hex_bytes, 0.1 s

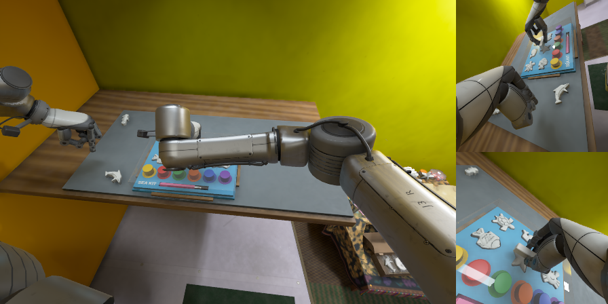R -125 494 490, 0 100 2, 11 -2 99, 10, tips 16 34 134, 26 61 135, 7 61 135, -11 46 60. L -426 464 472, 0 100 0, -87 0 -50, 0, tips 22 -48 87, 19 -51 134, 6 -47 80, -11 -43 71. Base. Head 15 46. Camera 573, 0 71 70, 100 -1 0

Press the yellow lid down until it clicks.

7FF7FF826800800800FFF800800800800800800800800800800800800800800800800800800FFF800800800800800800800800800800800800800800800800800
